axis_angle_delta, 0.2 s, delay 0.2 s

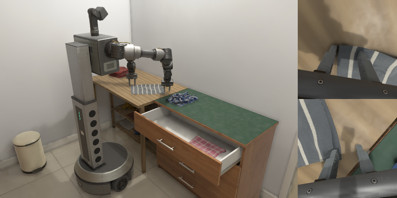R 631 -234 815, 22 22 -95, 71 -70 0, 36. L 535 165 794, 0 0 -100, 68 -73 0, 43. Base. Camera -935 -1617 1670, 63 66 -41, 72 -70 -2

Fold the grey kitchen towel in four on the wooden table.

right position: -2.4 2.6 3.4; rotation: 0.69 0.72 0.00 0.2; gripper: 4.2
left position: 0.0 0.0 -0.1; rotation: 0.83 0.48 0.27 0.1
base: 0.0 0.0 0.0
